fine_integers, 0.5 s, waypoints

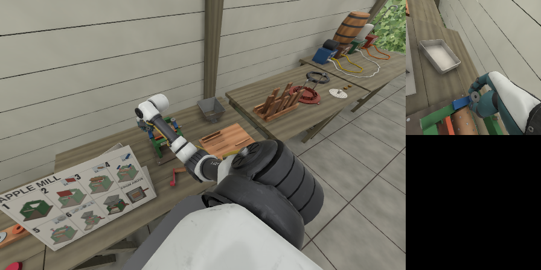R 578 -251 919, 0 1 -100, 94 33 0, 18, tips 8 34 123, 24 64 125, 8 71 126, -10 43 56, -22 42 51. Base. Head -50 51. Camera 45 -61 1495, 39 -48 -79, -77 -64 1
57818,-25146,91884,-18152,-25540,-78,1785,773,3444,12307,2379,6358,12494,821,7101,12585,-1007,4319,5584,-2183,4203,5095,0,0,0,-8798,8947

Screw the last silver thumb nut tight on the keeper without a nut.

57837,-25450,92011,-20779,-23578,69,200,2529,7539,9907,2062,4691,11812,492,4532,11367,-1020,4348,5565,-2147,4202,5093,39,-6,3,-8781,8940
